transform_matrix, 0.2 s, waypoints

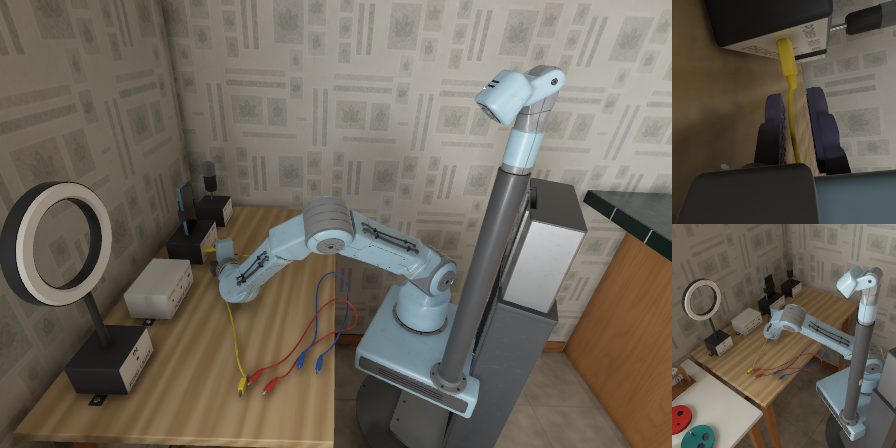R 642 215 35, 86 -51 -10, 5 -12 99, 17. Base. Camera -25 825 631, 37 -79 -49, -89 -45 5
matrix: 0.515 0.051 0.856 0.642 0.854 -0.117 -0.507 0.215 0.075 0.992 -0.104 0.035; gripper: 0.017
base: 0.000 0.000 0.000

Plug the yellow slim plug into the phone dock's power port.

matrix: 0.516 0.065 0.854 0.605 0.853 -0.139 -0.504 0.237 0.085 0.988 -0.127 0.041; gripper: 0.022
